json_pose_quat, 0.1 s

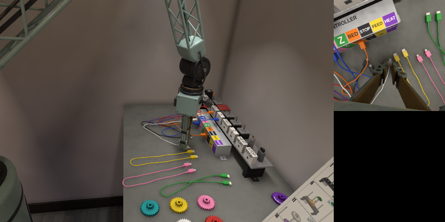R 694 -241 26, 0 0 -100, -97 -26 0, 15. Base. Camera -18 -588 573, 75 48 -45, 56 -82 8
{"arm": {"position": [0.694, -0.241, 0.026], "rotation": [0.002, 0.793, -0.610, -0.002], "gripper": 0.015}, "base": [0.000, 0.000, 0.000]}

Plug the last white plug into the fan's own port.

{"arm": {"position": [0.695, -0.241, 0.064], "rotation": [0.001, 0.795, -0.606, -0.001], "gripper": 0.000}}
